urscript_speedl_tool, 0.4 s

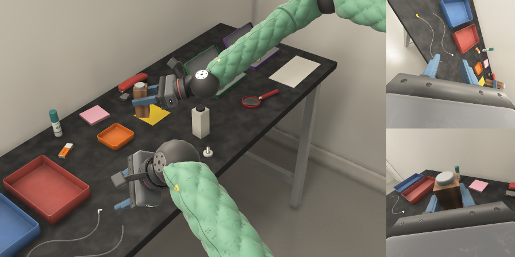R -189 819 1164, -98 21 0, 1 0 100, 40. L -179 756 714, -64 71 31, -10 -47 88, 50. Camera 986, -2 63 78, 100 3 0

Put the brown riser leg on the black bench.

speedl(in_tool([-0.007, 0.219, -0.014, 0.11, 0.01, -0.02]), a=5) # right
rq_move(186) # right
speedl(in_tool([0.000, 0.001, -0.001, 0.00, 0.00, 0.00]), a=5) # left
rq_move(140) # left
